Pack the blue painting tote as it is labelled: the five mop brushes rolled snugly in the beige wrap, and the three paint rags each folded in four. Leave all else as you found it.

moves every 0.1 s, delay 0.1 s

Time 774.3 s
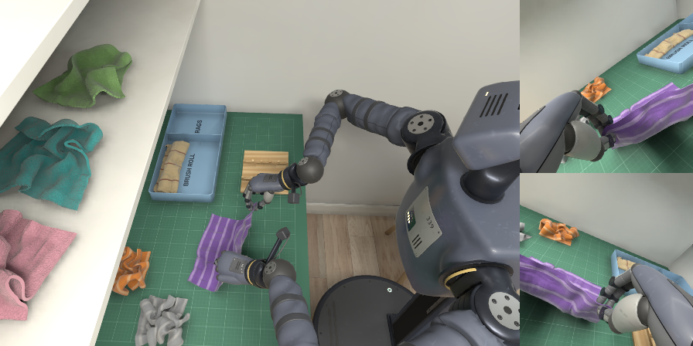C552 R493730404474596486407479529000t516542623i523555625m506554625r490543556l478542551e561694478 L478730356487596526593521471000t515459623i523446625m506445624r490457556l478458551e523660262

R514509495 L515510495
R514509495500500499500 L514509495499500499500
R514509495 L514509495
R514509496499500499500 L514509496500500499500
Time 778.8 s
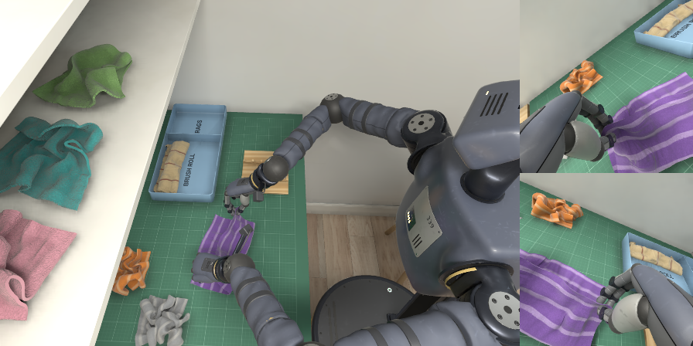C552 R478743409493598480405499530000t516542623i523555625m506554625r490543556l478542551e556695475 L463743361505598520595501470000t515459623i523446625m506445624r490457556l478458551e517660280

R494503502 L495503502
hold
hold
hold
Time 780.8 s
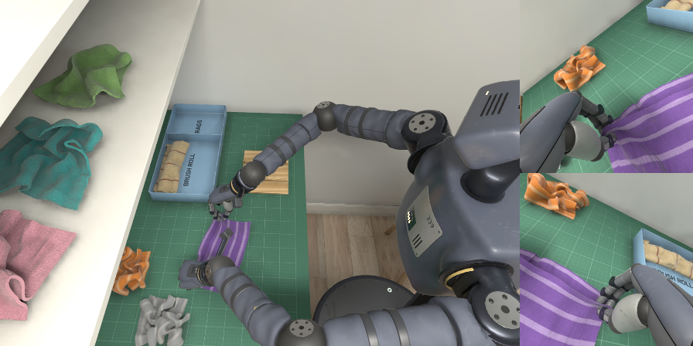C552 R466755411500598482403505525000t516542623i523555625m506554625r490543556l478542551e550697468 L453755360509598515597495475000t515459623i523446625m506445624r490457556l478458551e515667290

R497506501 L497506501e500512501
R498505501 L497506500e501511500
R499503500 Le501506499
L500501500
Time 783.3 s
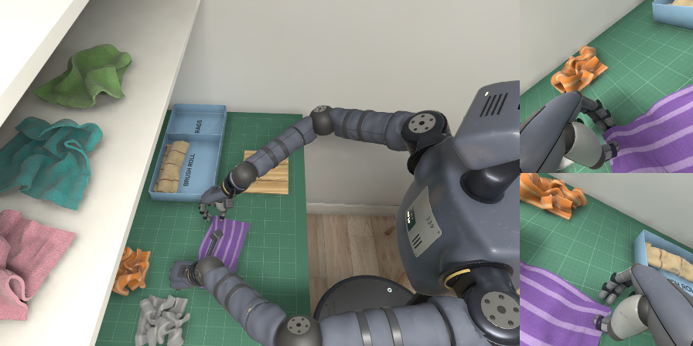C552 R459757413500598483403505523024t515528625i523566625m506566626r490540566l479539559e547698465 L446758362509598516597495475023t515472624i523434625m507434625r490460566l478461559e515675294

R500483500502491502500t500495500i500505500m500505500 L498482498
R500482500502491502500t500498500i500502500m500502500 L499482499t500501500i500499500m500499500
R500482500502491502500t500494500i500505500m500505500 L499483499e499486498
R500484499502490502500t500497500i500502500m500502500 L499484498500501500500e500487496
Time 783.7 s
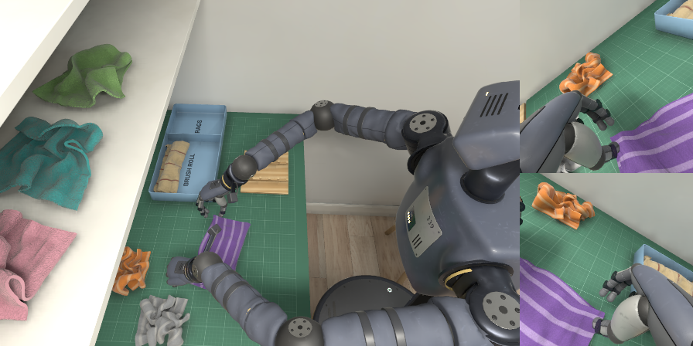C552 R459750413500599485401502511032t515523625i523571625m506571626r490540566l479539559e547695467 L446750361509598516597495475025t515473624i523433625m507433625r490460566l478461559e515671292

R501489495502487502500t500494500i500505500m500505500 L501487495501503501500
R503495490501484501500t500498500i500502500m500502500 L503492491502504502500
R504497487501483501500t501495500i500505500m500505500 L504494490503505502500
R503498488502482502500t501498500i500502500m500502500 L504495490503505502500
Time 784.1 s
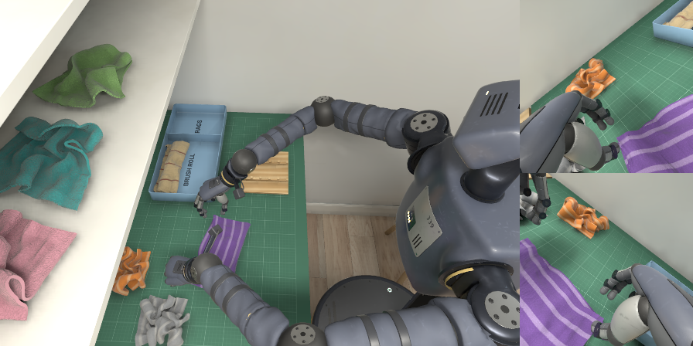C552 R460746410500599487401499490041t514519625i524575625m506575626r490540566l479539559e547692468 L446746358508598517596497471026t515473624i523433625m507432625r490460566l478461559e515667288

R504498488502482501500t500495500i500505500m500505500e497493500 L504495490502506502500
R504498487501482501500t500497500i500502500m500503500 L505494490502506502500t500501500
R504498487501482501500t500495500i500505500m500505500 L504494490503505502500
R504498487501482501500t500497500i500503500m500502500 L504495490503505502500
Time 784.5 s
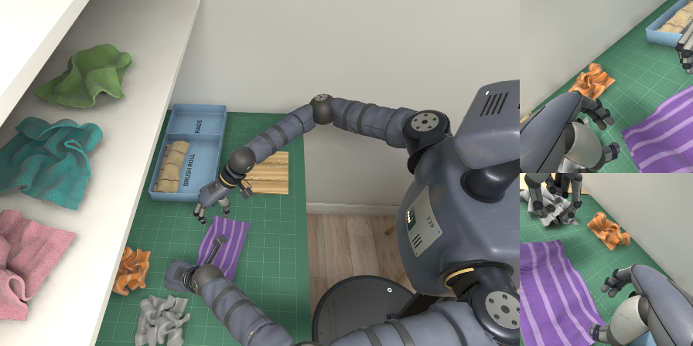C552 R461745405501600490407498464050t515514625i524579625m506580626r490540566l479539559e546690468 L448743354506598520593501463026t515474624i523433625m507432625r490460566l478461559e516666280

R504498488501482501500t500496500i500505500m500504500 L504495490502506502500
R504498488502482501500i500503500 L504494490502506502500i500499500m500499500
R504498488502482501500t500496500i500504500m500505500 L505495490502505502500
R504497487501482502500i500503500 L505495490502505502500
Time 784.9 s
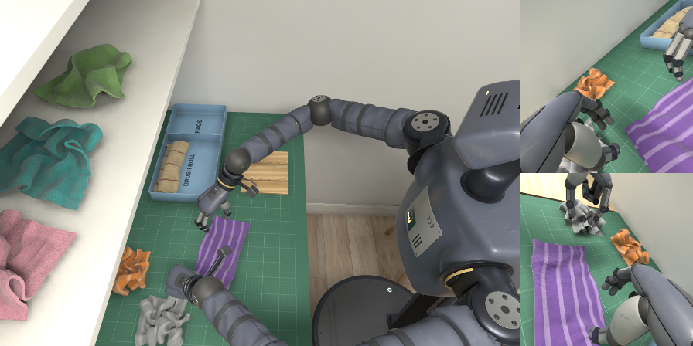C552 R463745399502600493420498440058t515510625i524584625m506584626r490540566l479539559e544689466 L449741350505597523589506456027t515474624i523432625m507432625r490460566l478461559e518666273

R504497488501482502500t500495500i500504500m500504500 L505495490503506502500
R505498488502482501500t500495500i500504500m500504500 L504495490503506502500t500501500
R504498488502482501500i500504500 L504495490502505502500
R504498487502482501500t500495500i500504500m500505500 L504495490502505502500
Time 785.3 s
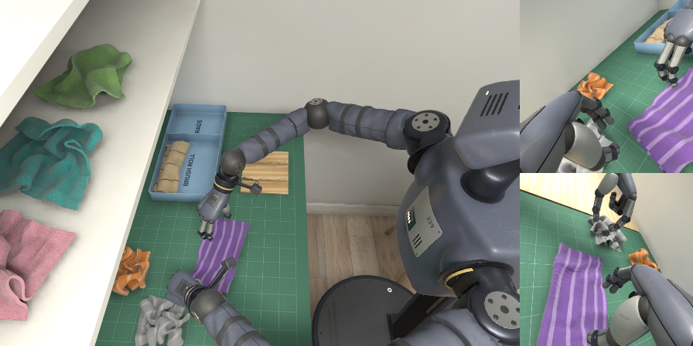C552 R465744394502600496439498420068t515505625i524588626m506589626r490540566l479539559e541690463 L451739346504596526585510449028t515475624i523432625m507431625r490460566l478461559e521667267

R504498487501482501500i500503500 L504495490503505502500
R504498488501482501500t500496500i500504500m500504500e491498489 L504495490503506502500i500499500m500499500
R504498488502482501500 L504495490502506502500
R504498489502483501500 L504494491502505502500
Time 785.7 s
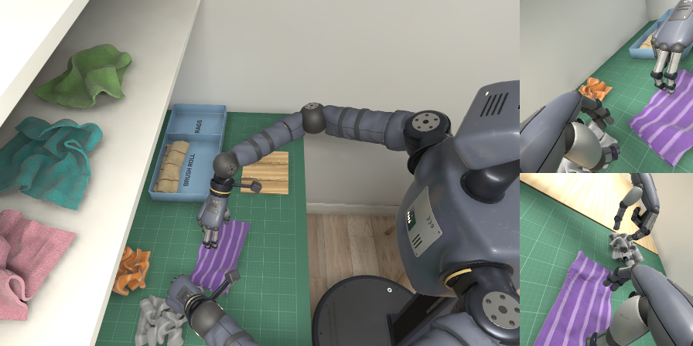C552 R466743389501600499463499407077t515500625i524593626m506593626r490540566l479539559e538690458 L453736342503596529580515442029t515475624i523431625m507431625r490460566l478461559e525670260

R503498493501490501500 L503497494
L501499498
Le499498501
hold
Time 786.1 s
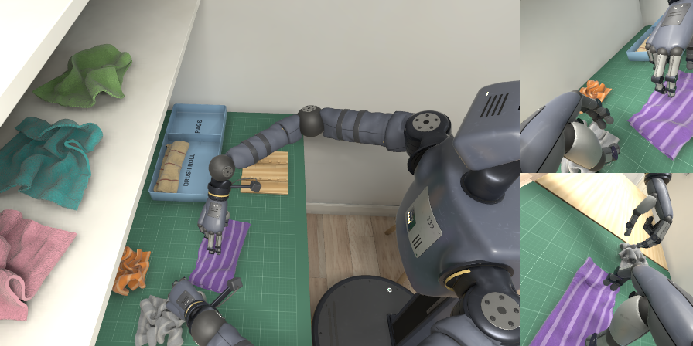C552 R467742386500600500475500403079t515500625i524594626m506594626r490540566l479539559e535690455 L454735339502595531578517440029t515475624i523431625m507431625r490460566l478461559e527672257

hold
R500507498t500499500i500501500m500501500
R501513496m500502500
R501516496i500501500
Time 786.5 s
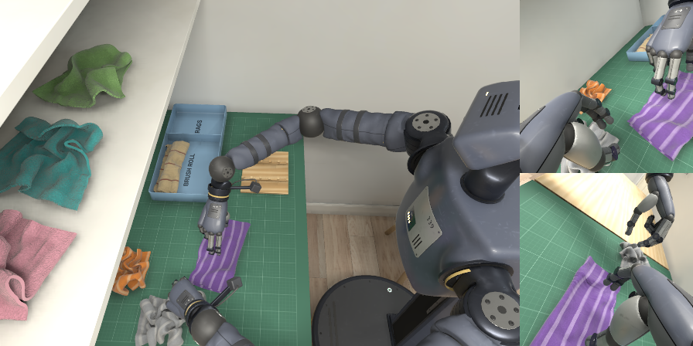C552 R467744386500600500475500403080t515499625i524594626m506594626r490540566l479539559e535690455 L454735340503595531578517440029t515475624i523431625m507431625r490460566l478461559e526672257

R501515496t500499500i500501500
R501515496i500501500
R501515496t500498500i500502500m500501500
R501515496
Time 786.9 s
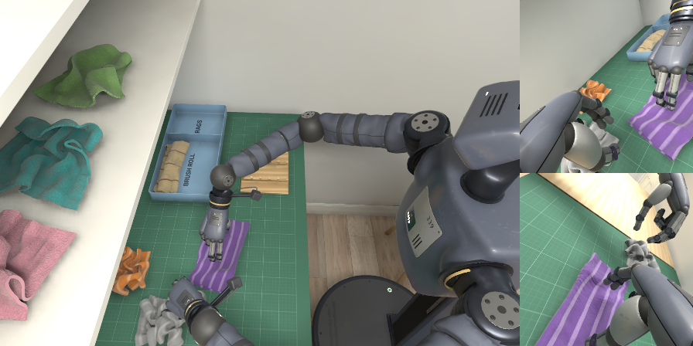C552 R468751384500600500475500403083t515498625i524596626m506596626r490540566l479539559e536693453 L454735340503595531578517440029t515475624i523431625m507431625r490460566l478461559e526672257

R501514496
R501510498
R500507499
R500506500
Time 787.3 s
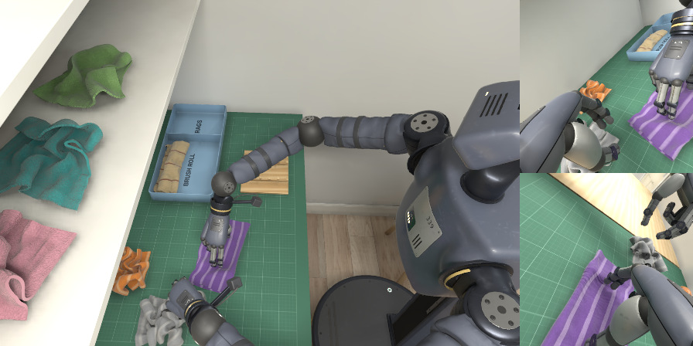C552 R468756383500600500475500403085t515496625i524597626m506596626r490540566l479539559e536696451 L454735340503595531578517440029t515475624i523431625m507431625r490460566l478461559e526672257

R500505500
R500505500
R500505500
hold
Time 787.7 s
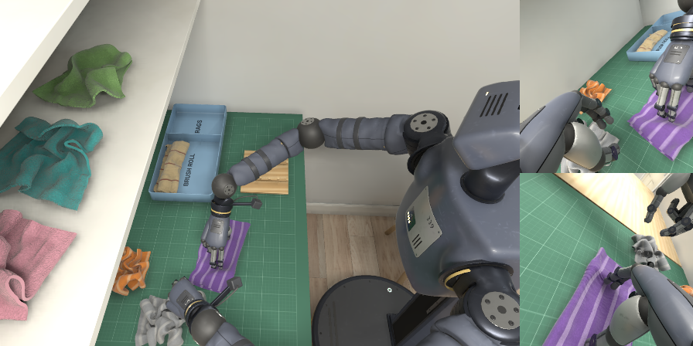C552 R468759383500600500475500403085t515496625i524597626m506596626r490540566l479539559e536698450 L454735340503595531578517440029t515475624i523431625m507431625r490460566l478461559e526672257

Rt500502500i500499500m500499499
Rt501507501i500497501m500497500r500501498l500501498
Rt501512502i500494501m500495500r500500497l501500497
Rt500498500i500501500m500502500r500500501l500500501
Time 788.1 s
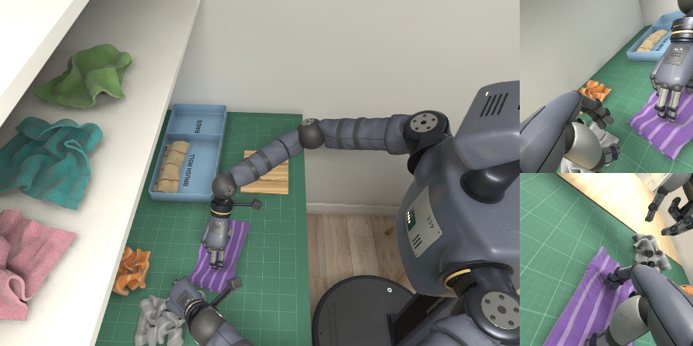C552 R468759383500600500475500403080t515500625i524596626m506595625r490540565l479539558e536698450 L454735340503595531578517440029t515475624i523431625m507431625r490460566l478461559e526672257

Rt500495499r500500502l500500502
Rr500500502l500500502
hold
hold
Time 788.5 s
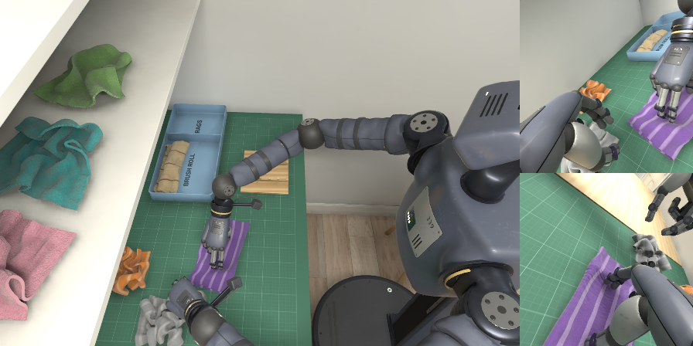C552 R468759383500600500475500403084t515497625i524597626m506597625r490540566l479539560e536698450 L454735340503595531578517440029t515475624i523431625m507431625r490460566l478461559e526672257

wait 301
R500501500
hold
hold
hold
hold
hold
hold
hold
hold
hold
hold
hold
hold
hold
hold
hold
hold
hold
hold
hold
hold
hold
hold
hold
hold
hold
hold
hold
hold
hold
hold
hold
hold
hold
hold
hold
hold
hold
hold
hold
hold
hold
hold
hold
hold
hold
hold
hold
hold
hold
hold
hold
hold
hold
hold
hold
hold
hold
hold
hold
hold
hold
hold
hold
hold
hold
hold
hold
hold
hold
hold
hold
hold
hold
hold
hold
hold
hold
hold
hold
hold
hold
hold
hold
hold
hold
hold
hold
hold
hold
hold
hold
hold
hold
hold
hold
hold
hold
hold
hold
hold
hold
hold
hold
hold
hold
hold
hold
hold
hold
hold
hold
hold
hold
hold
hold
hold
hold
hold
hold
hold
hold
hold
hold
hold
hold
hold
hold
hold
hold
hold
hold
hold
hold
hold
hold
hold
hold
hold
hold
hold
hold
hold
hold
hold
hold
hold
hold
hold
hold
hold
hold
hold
R500499500
R500498500
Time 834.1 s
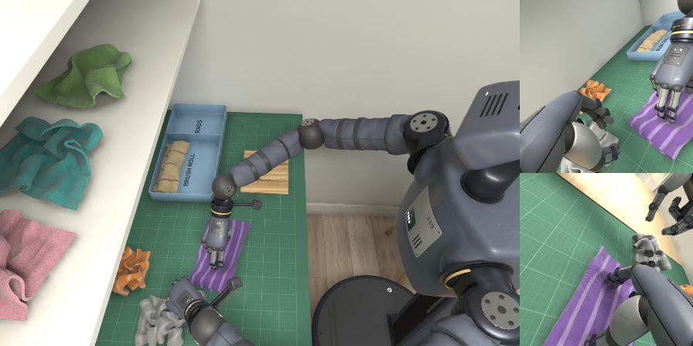C552 R468759383500600500475500403085t515497625i524597626m506597625r490540566l479539560e536698450 L454735340503595531578517440029t515475624i523431625m507431625r490460566l478461559e526672257

hold
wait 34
Rt500506500i500495500m500493500
R501501500t500511500i500490500m500488500
Rt500511500i500490500m500488500
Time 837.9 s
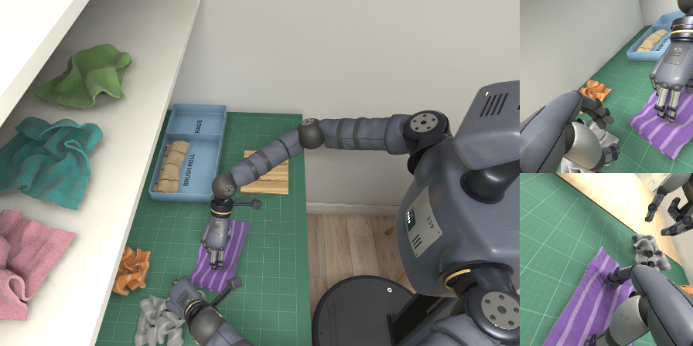C552 R468759383500600500475500403083t515498625i524596626m506596625r490540566l479539560e536698450 L454735340503595531578517440029t515475624i523431625m507431625r490460566l478461559e526672257

Rt500510500i500490500m500488500
Rt500510500i500490500m500495500
Ri500491500m500495500
Rt500502500i500496500m500496500
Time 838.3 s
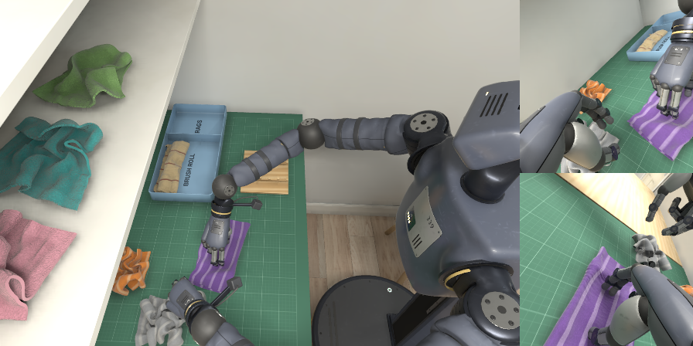C552 R468759383500600500475500403056t515511625i524583626m506581625r490540566l479539560e536698450 L454735340503595531578517440029t515475624i523431625m507431625r490460566l478461559e526672257

Rt500502500i500498500
R500500500t500504499i500497499m500497499
R500502500t500503499i500498499m500499499
R500503500t500500499i500501500m500501500
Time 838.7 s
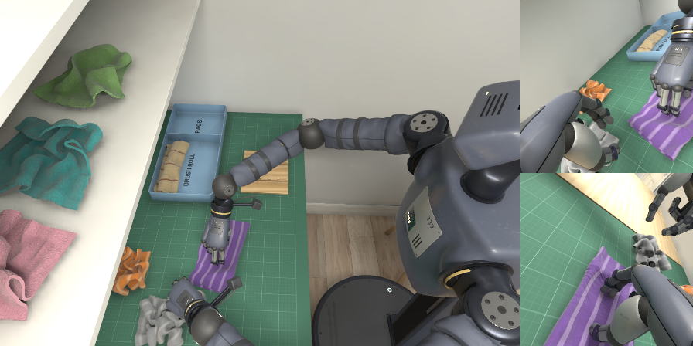C552 R468759383500600500475500403046t515516625i524577626m506577625r490540566l479539560e536698450 L454735340503595531578517440029t515475624i523431625m507431625r490460566l478461559e526672257

Rt500496500i500504500m500503500
Rm500503501
Rt500503500i500496500m500496500
Rt500512500i500488500m500489500
Rm500488500
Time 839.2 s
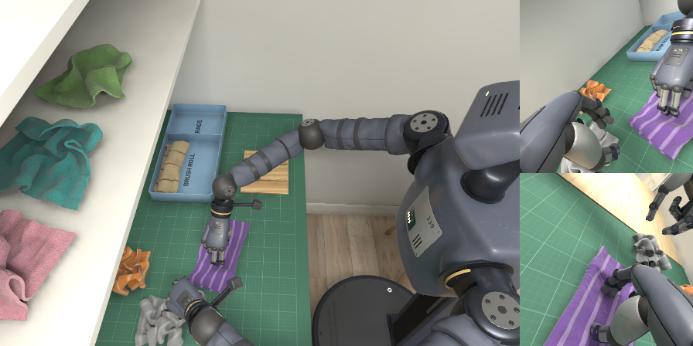C552 R468760383500600500475500403047t515516624i524578625m506578625r490540566l479539560e536698450 L454735340502595531578517440029t515475624i523431625m507431625r490460566l478461559e526672257

Rt500501500i500499500m500499500
Rt501514497i499493498m500494498r500500498l500500499
Rt503528491i498486496m500488495r500500497l500500497
Rt504538485i498481494m499481493l501500497
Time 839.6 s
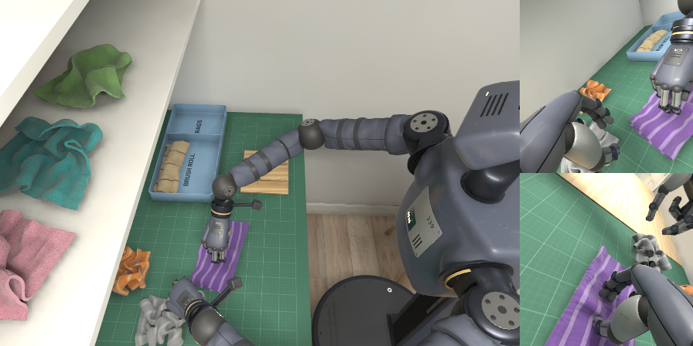C552 R468760383500600500475500403030t515525624i524569625m506570625r490540566l479539559e536698450 L454735340503595531578517440029t515475624i523431625m507431625r490460566l478461559e526672257

Ri498484495m499485494r500500497
Rt501514494i499490497m499492498r500500497l501501497
Rt500507498i499492499m500496501
Rt500501501i500495500m501499502r500500497
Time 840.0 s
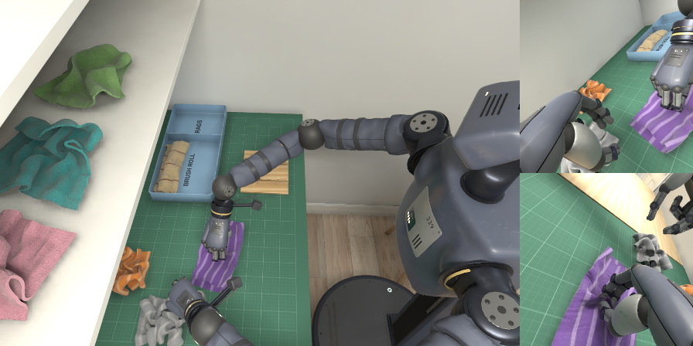C552 R468760383500600500475500403000t517547618i523559623m505556620r490540562l479539556e536698449 L454735340503595531578517440029t515475624i523431625m507431625r490460566l478461559e526672257

Rt499498502i500496500m501500502r500500497l500500498
Rt499497502l500500498
Rt499495503i500498500m500501501r500501497l500500498
Rl500501499
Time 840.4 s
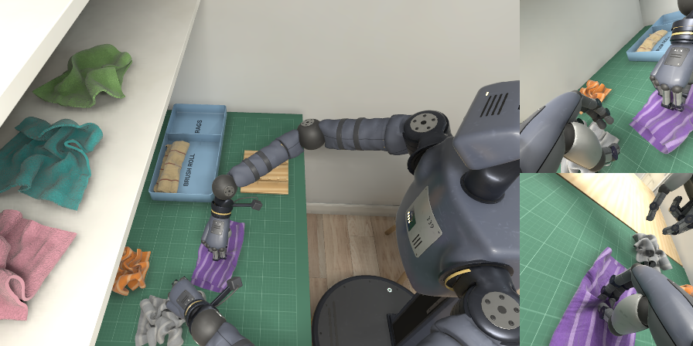C552 R468760383500600500475500403000t517544620i523558624m506556623r490540559l479540553e536698449 L454735340503595531578517440029t515475624i523431625m507431625r490460566l478461559e526672257

Rt499496502m500501501r499502499
Rt499497501r499501501l500501501
Rr500501502l500500502
Rt500498501i500500501r500500503l500499502
Rt500498501m500501501r500499503l501499503
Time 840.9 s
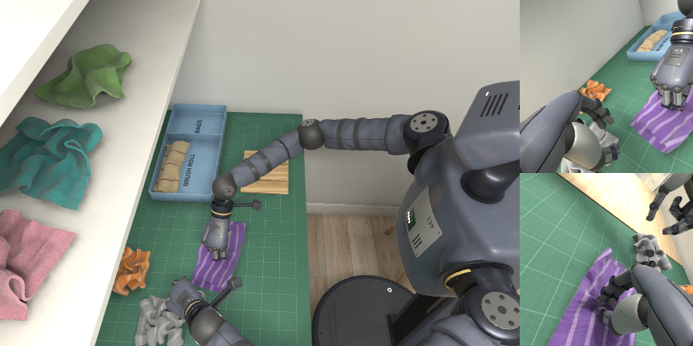C552 R468760383500600500475500403002t515539623i523557624m506557624r490542558l478541553e536698449 L454735340503595531578517440029t515475624i523431625m507431625r490460566l478461559e526672257

Rt500496501i500503501m500503501r500500502l500500502
Rt500487501i501512501m500511501r500499503l500500502
Rt500478501i501519501m500520501r500498503l500500503
Rt500476501i500520501m500521501r500498504l500500502
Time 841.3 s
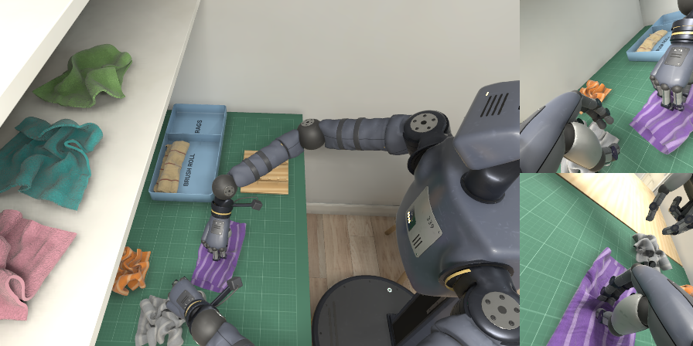C552 R468760383500600500475500403008t515536624i523558625m506560625r490541561l478540556e536698450 L454735340502595531578517440029t515475624i523431625m507431625r490460566l478461559e526672257

Rt500479500i500521500m500519500r500500502l500500502
Rt500485499i500517499m500513499r500500502
Rt500490499i500513499m500510499r500501501
Ri500508499
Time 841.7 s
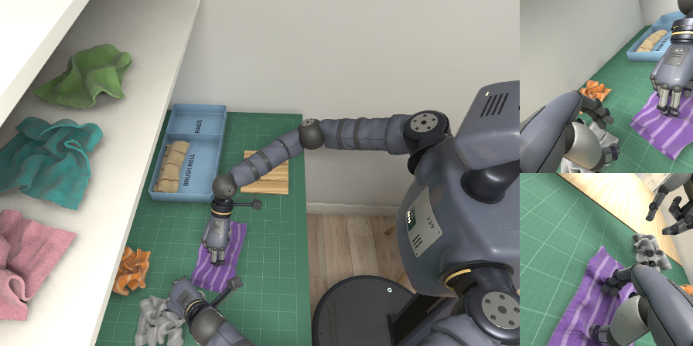C552 R468760383500600500475500403055t515511624i523581625m506582625r490540565l478540558e536698450 L454735340503595531578517440029t515475624i523431625m507431625r490460566l478461559e526672257

Ri500504499l501499501
R500501500t500509500i500496500m500498500
Rt501525497i500486500m500489499r500500497l501500498
Rt502539492i499479499m500482497
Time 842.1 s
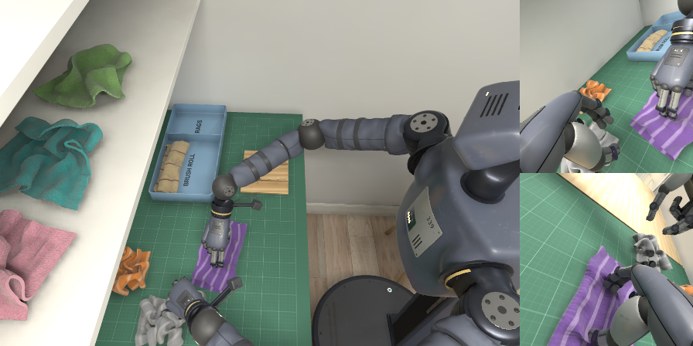C552 R468760383500600500475500403063t515509624i523588624m506586624r490540566l479539559e536698449 L454735340503595531578517440029t515475624i523431625m507431625r490460566l478461559e526672257

Rt503537490i499480498m500481497
Rt501519495i499486498r500500497l500500498
Rt500503500i500492499m500493500l500500498
Rt499495504i500496500r500500497l501501498
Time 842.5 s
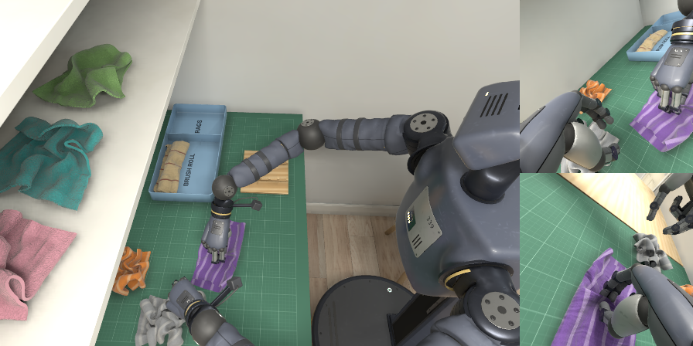C552 R468760383500600500475500403003t518548616i522566623m506566621r490540563l479540556e536698449 L454735340503595531578517440029t515475624i523431625m507431625r490460566l478461559e526672257

Rt499492505i500499501m500499502r500500497l501501498
Rt499492504l500501498
Rt499493503i501501501m500501502r500501497l500500498
Ri501500501m500500501l500500498
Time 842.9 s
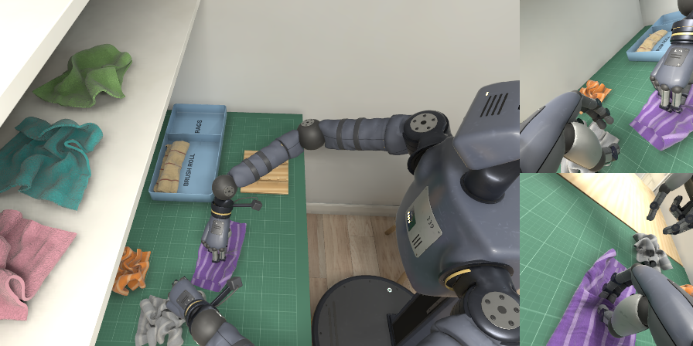C552 R468760383500600500475500403007t516541621i522563624m506564623r490540559l479541554e536698449 L454735340503595531578517440029t515475624i523431625m507431625r490460566l478461559e526672257

Rt500496502i501501501m500501501
Rr499501501l500500501
hold
Rt500498501r500500503l500499503
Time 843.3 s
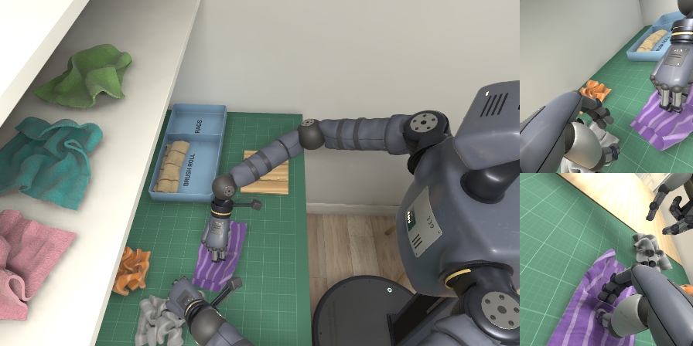C552 R468760383500600500475500403012t516536623i523563624m506564624r490541558l479541553e536698449 L454735340503595531578517440029t515475624i523431625m507431625r490460566l478461559e526672257

Rt500497501r500500503
Ri500502501r500500503l501499503
Rm500501501r500500503
hold
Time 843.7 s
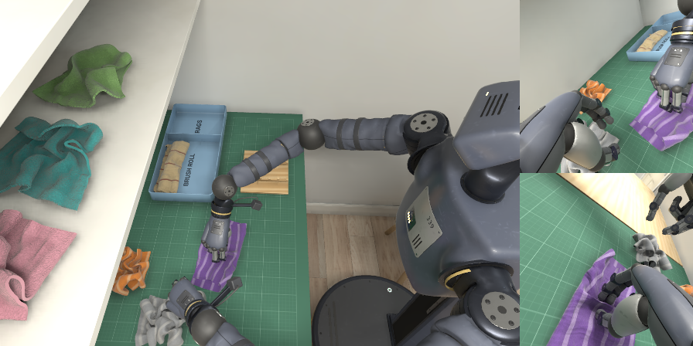C552 R468760383500600500475500403014t515535624i523563625m506565624r490541562l479540556e536698449 L454735340503595531578517440029t515475624i523431625m507431625r490460566l478461559e526672257

Rl500500501
Rt500497500r500500501l500500501
Rt499490501i501508501m500507501r500500502l500500502
Rt499480501i501517501m500515501
Rt500476501i500521501m500519501r500500502l500500502
Rt500478500i500519500m500517500
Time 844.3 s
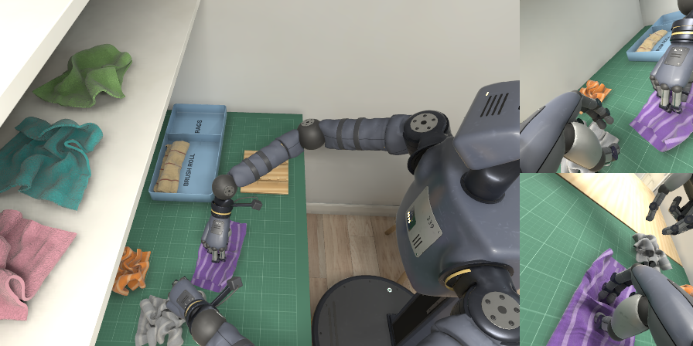C552 R468760383500600500475500403027t515528624i524569625m506570625r490541564l479540558e536698449 L454735340502595531578517440029t515475624i523431625m507431625r490460566l478461559e526672257

Rt501483499i500514499m500513499r500499501
Rt500489499i500509499m500510499
Rt500493499i500506499
R500500500t500492499i500507499m500509500
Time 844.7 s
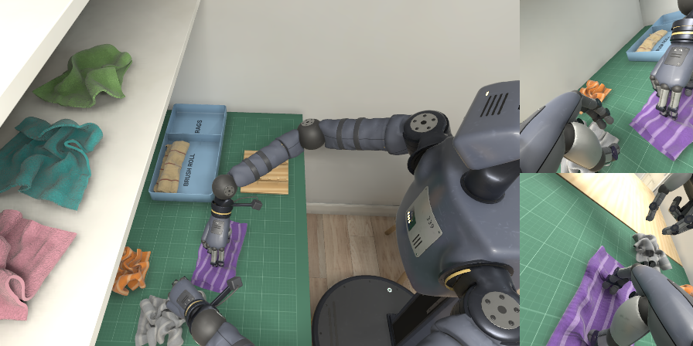C552 R468760383500600500475500403067t515505624i524588625m506587625r490540566l478540559e536698450 L454735340503595531578517440029t515475624i523431625m507431625r490460566l478461559e526672257

R500498500e498495501
R500493500t500490499i500504500m500509500
R500487500t500496500i500499501
R500483500t500500501i500500501m500501500
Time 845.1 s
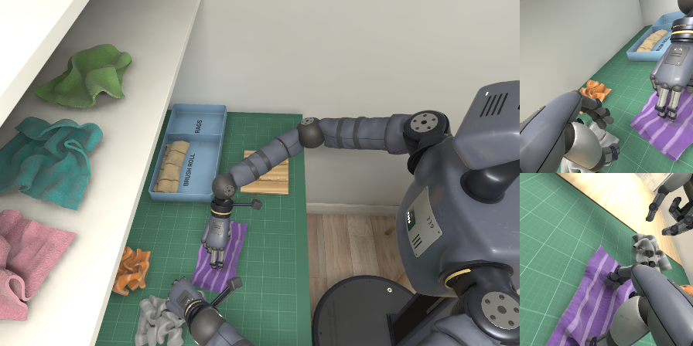C552 R468759383500600500475500403083t515498623i524595624m506596625r490540566l478540559e536697450 L453735340503595531578517440029t515475624i523431625m507431625r490460566l478461559e526672257

R500480500t500504502i500499501m500497501
R500480500t500504501m500496501
R500488500
hold
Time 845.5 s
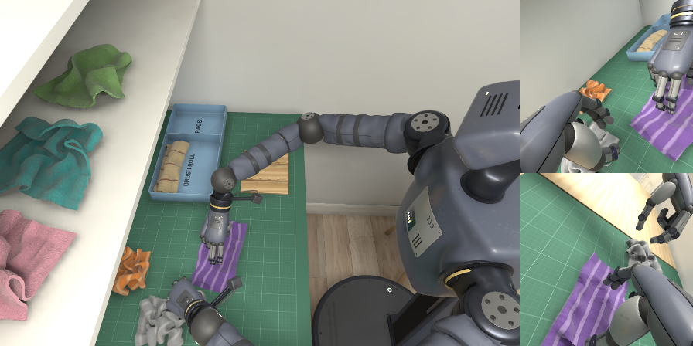C552 R468751383499600500475500403082t515498625i524594626m506596625r490540566l478540559e535694452 L454735340503595531578517440029t515475624i523431625m507431625r490460566l478461559e526672257

hold
R500502506497500500500t500501500i500499500m500499500
R501504512494500501500t500505501m500498500
R501505515493500502500t501518501i500492501m500492500r500500498l501500498
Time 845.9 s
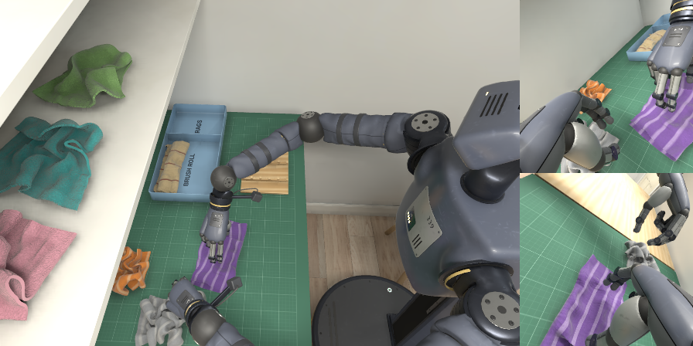C552 R468750383500600498475498403079t515500624i524594626m506594625r490540566l478540559e536694453 L454735340503595531578517440029t515475624i523431625m507431625r490460566l478461559e526672257

R501504514492500502500t500504500i500496500m500495500r500500501l501499500
R501505514492500502500t500500499m500495500r500500501
R501505513493500502500t499498499i500499499m500495500r500500501
R501505514493500502500i500497500
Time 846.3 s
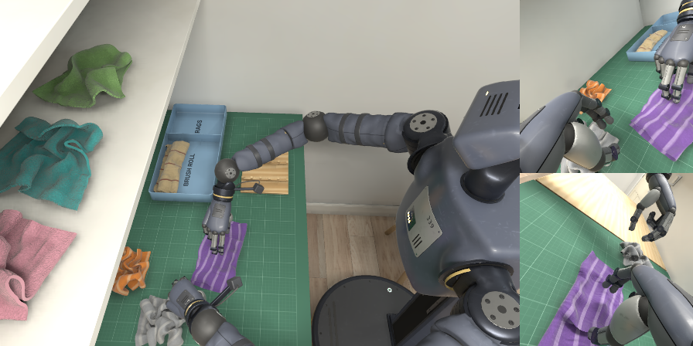C552 R468752389497599487475487404066t515508625i524589626m506588625r490540566l479539559e541698457 L454735340503595531578517440029t515475624i523431625m507431625r490460566l478461559e526672257

R502505514493500502500t500504500i500496500m500495500
R502505511495500501500t500504500i500495500
R501505508497500501500t500504500m500497500
R500506504t500501500i500500499m500499500
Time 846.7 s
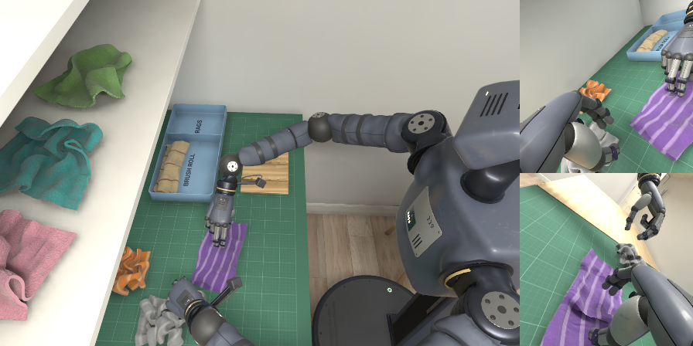C552 R469754394494597478475477406059t515510624i524585626m506583626r490540566l479539559e546702460 L454735340503595531578517440029t515475624i523431625m507431625r490460566l478461559e526672257

R500506503t501510499i500496500m500494499r500501498l500501499
R501506502t500502500i500497500m500499500r500501500l500501500
R501506503t501509499i500494500m500495499r500500499l500500499
R501504503t500497500i500499500m500502500r500500501l500500501
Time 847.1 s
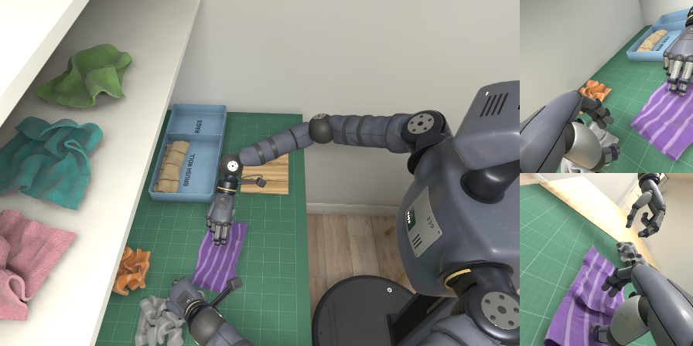C552 R469757396494597477476476406048t515517624i524581625m506579625r490541565l479539559e546703460 L454735340503595531578517440029t515475624i523431625m507431625r490460566l478461559e526672257

R501501503
R501500504t499495500e500496503
R502500504t499495500
R501500505
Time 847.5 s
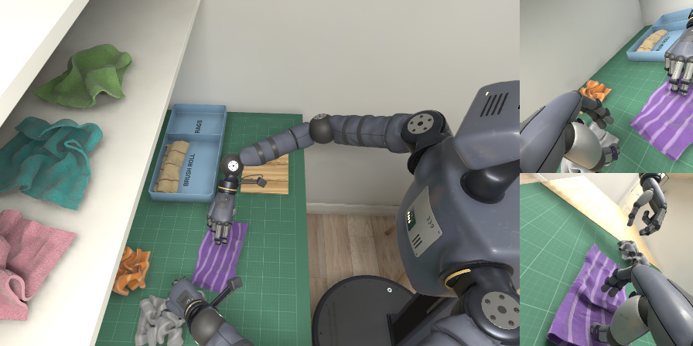C552 R469758397494597477476476406049t515516624i524580625m506580625r490540566l479539560e547703461 L454735340503595531578517440029t515475624i523431625m507431625r490460566l478461559e526672257

R501501505t500496501
R501501505
R502500505t500498501m500499500
R502498505
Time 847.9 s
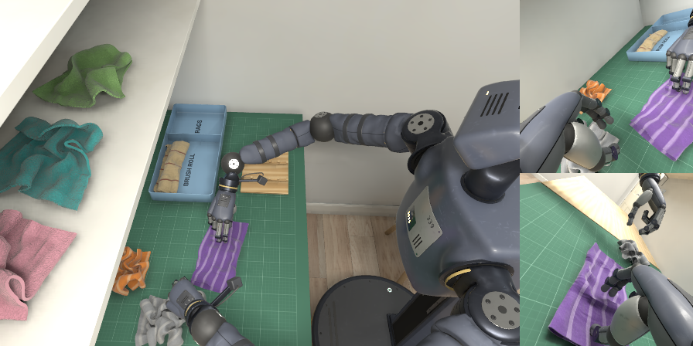C552 R470758399493597477476476406051t515514624i524580625m506580625r490541566l479539560e548702462 L454735340503595531578517440029t515475624i523431625m507431625r490460566l478461559e526672257

R501497504t500499500m501500500
R501496505500499500500t501506499i500497500m500498500r500500499l500500499
R502497507502499499500t500503499i500498500r499500500l500499500
R502499508503499499500t501509499i500495500m500495500r500500499l500500499
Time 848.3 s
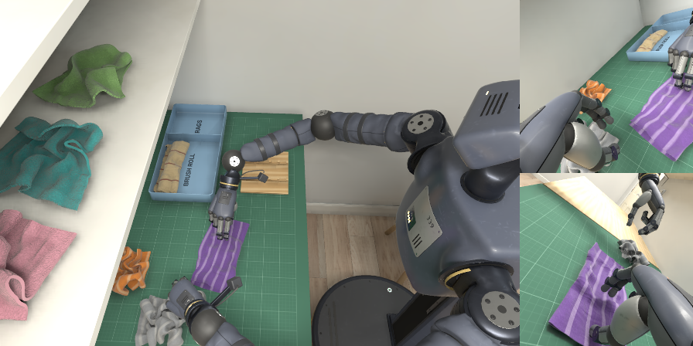C552 R471757401494597477476476406051t515514625i524580625m507580625r490540566l479539560e548702463 L454735340503595531578517440029t515475624i523431625m507431625r490460566l478461559e526672257

R503501509504498499500t499500500i500499500m500499500r500500501l500500501
R503502511504498499500t500504500i500498500m500499500r501500500l501500500
R503502510504499499500t500498500i500501500r500500501
R503503508504499499500i501500500
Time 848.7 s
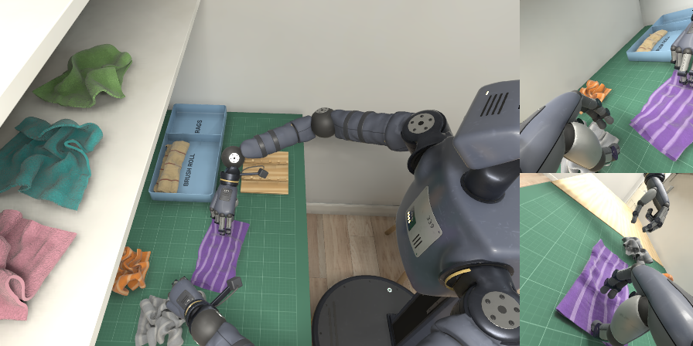C552 R472757406496598482478481404042t515519624i524576625m506577625r490540566l479539560e548700464 L454735340503595531578517440029t515475624i523431625m507431625r490460566l478461559e526672258

R502503506505499499500i500501500
R501504504506499499500i500499500
R500504500506499499500i499500500
R500504498506500499500
